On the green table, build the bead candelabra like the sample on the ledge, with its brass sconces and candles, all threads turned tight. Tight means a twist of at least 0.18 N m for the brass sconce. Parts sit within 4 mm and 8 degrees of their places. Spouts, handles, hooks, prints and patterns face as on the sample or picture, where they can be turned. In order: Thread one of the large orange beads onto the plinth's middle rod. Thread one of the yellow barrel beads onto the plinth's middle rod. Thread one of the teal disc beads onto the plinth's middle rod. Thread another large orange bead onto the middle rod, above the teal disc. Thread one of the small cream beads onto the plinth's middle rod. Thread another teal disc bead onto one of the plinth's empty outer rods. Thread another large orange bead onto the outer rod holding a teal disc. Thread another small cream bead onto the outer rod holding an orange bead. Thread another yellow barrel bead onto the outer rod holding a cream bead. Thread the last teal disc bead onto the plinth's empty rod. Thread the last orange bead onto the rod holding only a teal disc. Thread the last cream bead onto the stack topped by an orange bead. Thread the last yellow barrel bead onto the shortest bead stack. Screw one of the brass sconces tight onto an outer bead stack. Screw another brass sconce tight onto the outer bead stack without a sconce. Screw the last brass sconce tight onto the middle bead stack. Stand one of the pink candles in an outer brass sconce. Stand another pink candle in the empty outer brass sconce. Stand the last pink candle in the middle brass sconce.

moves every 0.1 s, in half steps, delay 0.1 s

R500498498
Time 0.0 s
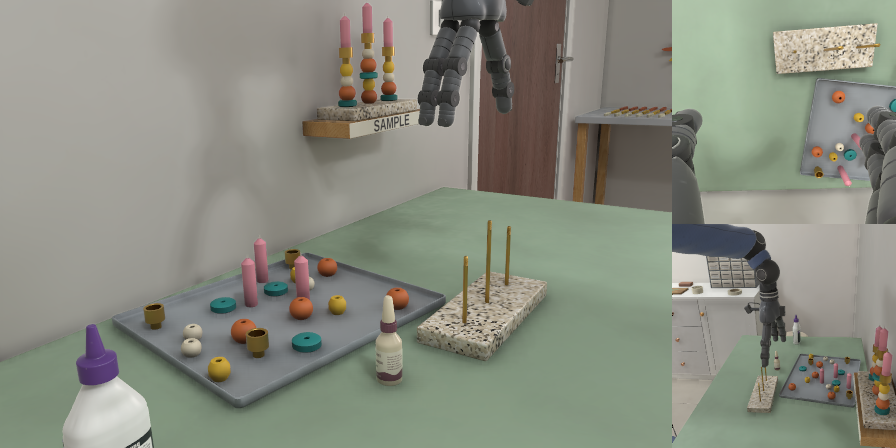C515 R550516458499600500431500428153t500408677i515590678m485590678e657404472

R506498500503502503500
R516496508508504508500
R530496519514504513500
R540498529519506518500
R547500534524508523500
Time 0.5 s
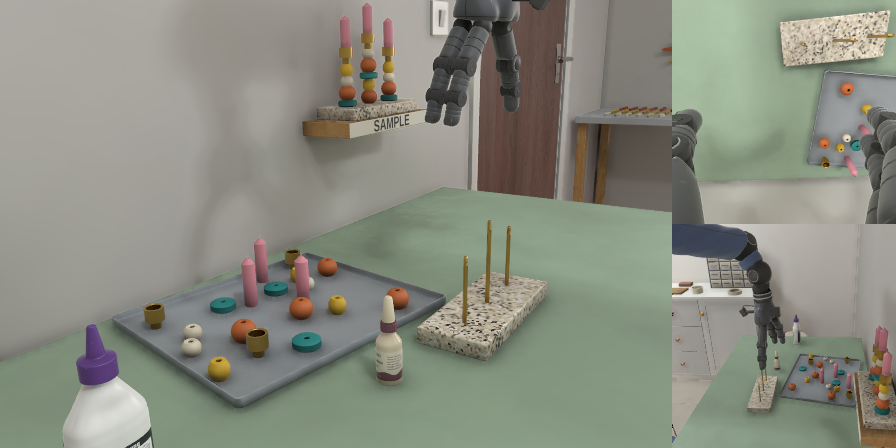C515 R555516463491599510428500430153t500408677i515590678m485590678e667402477

R547498534527510524500e572488525
R547498534527510524500e564486519
R547498534526510522500e558490517
R547498534526510522500
R547500534528508520500
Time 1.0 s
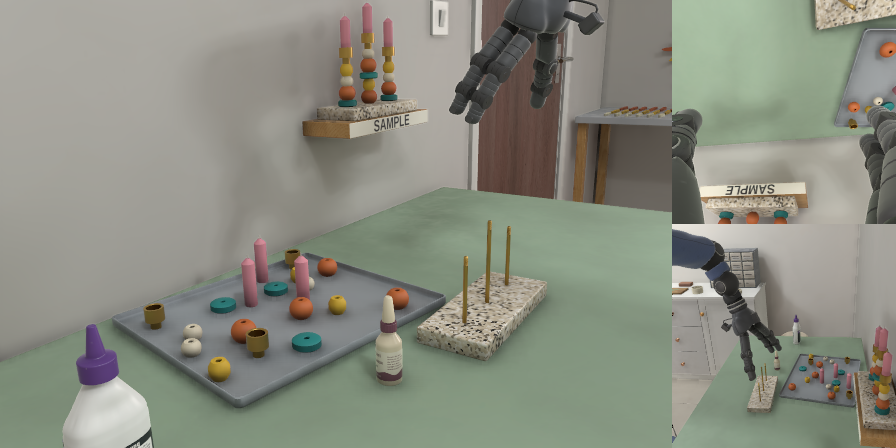C515 R567516474471589535422499437153t500408677i515590678m485590678e684399482

R540500529525508517500
R530498519520506514500
R517500512512504507500
Re502498500
hold
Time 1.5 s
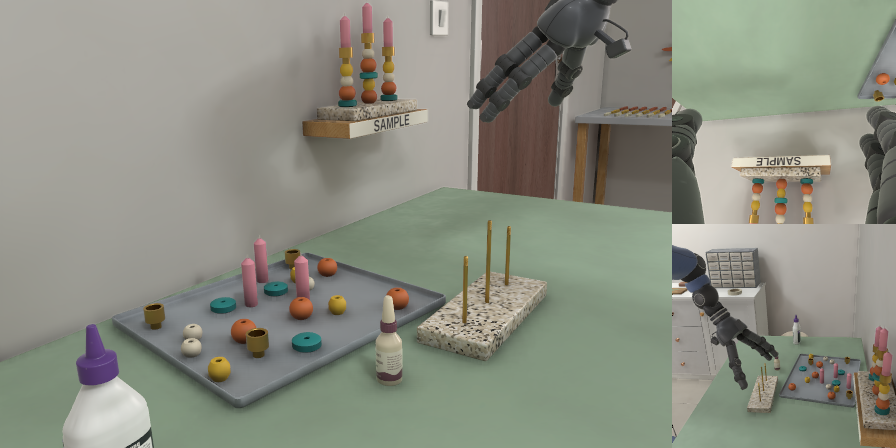C515 R574516480464580548420500441153t500408677i515590678m485590678e689398483

hold
R501496498
hold
hold
R501494496
hold
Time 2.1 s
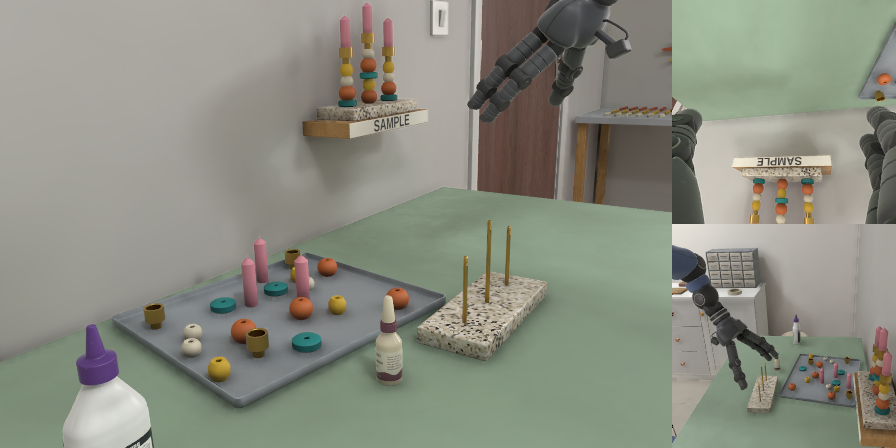C515 R574516480465580548419500441153t500408677i515590678m485590678e689397483

hold
hold
B500501501
B503508507
B508519517
B513531529
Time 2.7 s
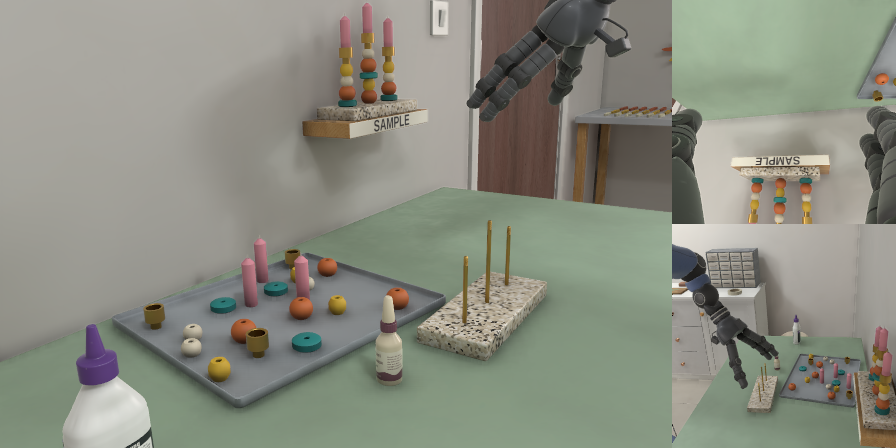C515 R571516477463580548420500439153t500408677i515590678m485590678e681397480

B516542538
B519551545
B521557551
B522558553
B521556552
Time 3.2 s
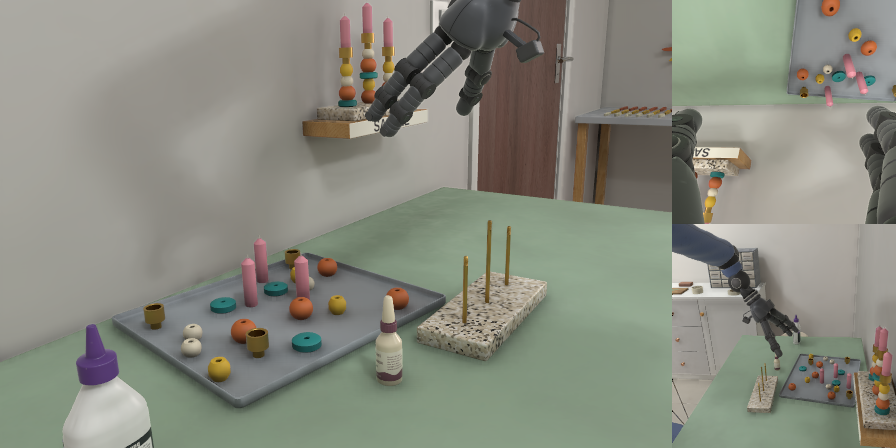C515 R521516441457580541431500427153t500408677i515590678m485590678e628397462

B519552548
B517546542
B514536532
B510524522
B505510510
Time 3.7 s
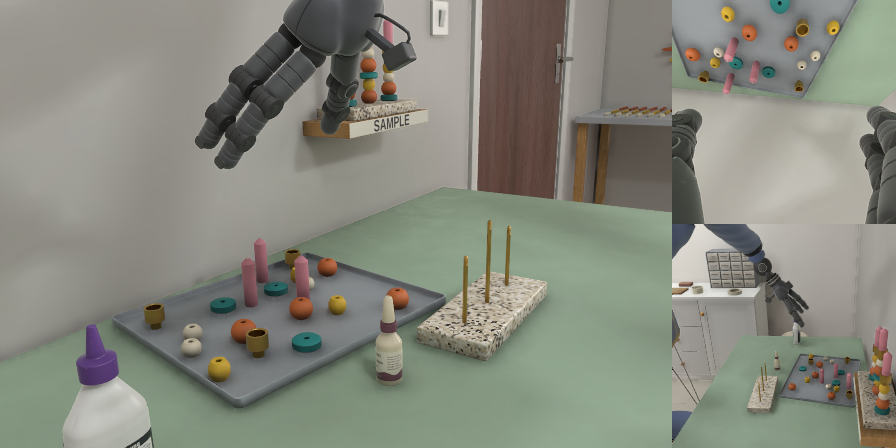C515 R482516401451580535443501418153t500408677i515590678m485590678e589397441

hold
hold
hold
hold
hold
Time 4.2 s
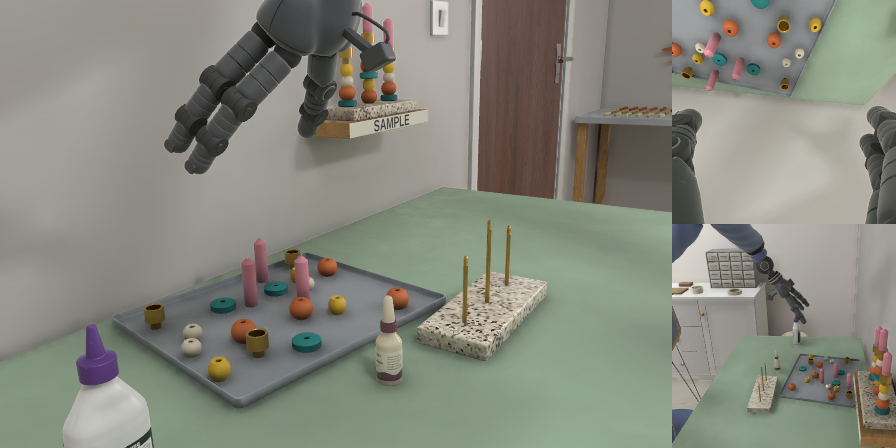C515 R481516400450580534444500417153t500408677i515590678m485590678e587397440

hold
hold
hold
hold
R502502510497496495500t500503500i500497500m500497500
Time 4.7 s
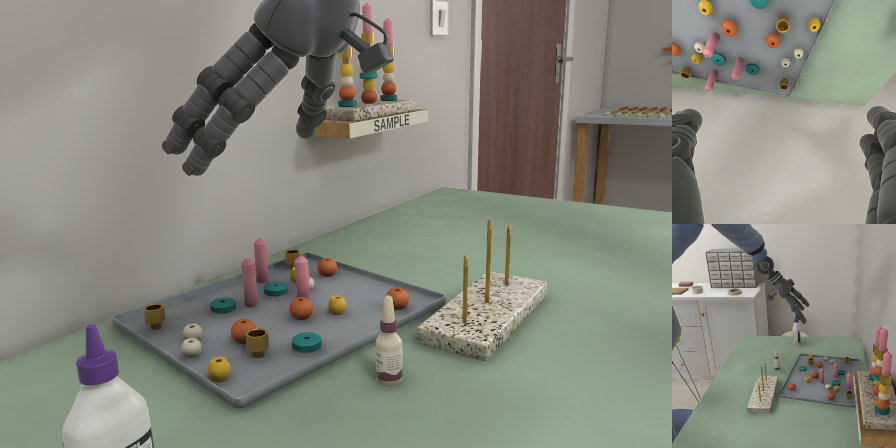C515 R481516399451580534444500417153t500408677i515590678m485590678e588397440

R506506525493492489500t500512500i500488500m500488500
R509514543490488484500
R511520553486484479500t500510499i500489499m500489499
R511524559486482477500t500508499i500490499m500490499e543540555
R511526561488482476500t500507500i500489500m500489500e536536545
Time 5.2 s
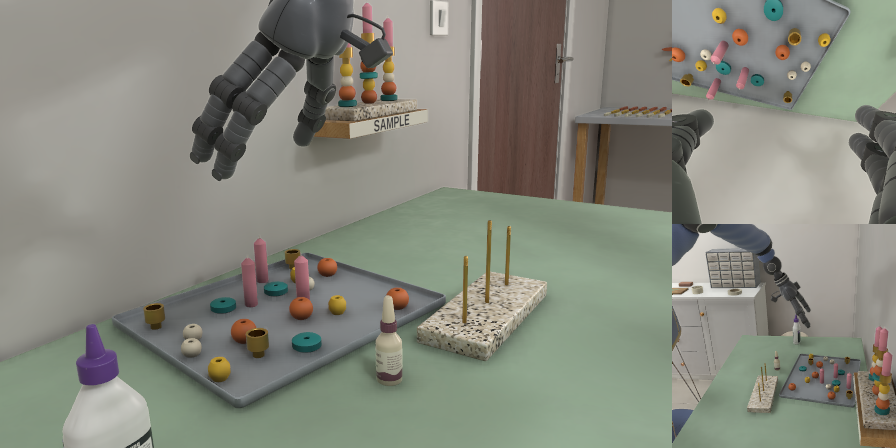C515 R482519408458588524451500413135t500420677i515578678m485578678e595404451

R511528561488482478500t500506500i500488500m500488500e526546545
R512530565490480478500t500506500i500487500m500487500e519566551
R513534571492478477500t500507500i500488500m500488500e510560541
R514538575492478477500t500508500i500488500m500488500e502542524
R514538575495478479500t500508500i500488500m500488500e496546524
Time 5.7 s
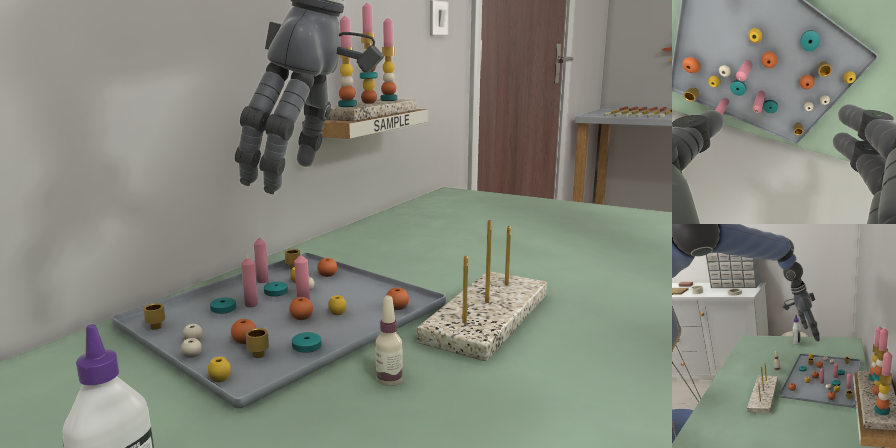C515 R486530428477597507471500404105t500432677i515559678m485559678e602418463

R516540574497478480500t500509500i500488500m500488500e490556525
R515544577498478482500t500509500i500488500m500488500
R514544575499478486500t500510500i500488500m500488500
R515546570501478487500t500510500i500488500m500488500
R515546570501478489500t500510500i500488500m500488500e482522500
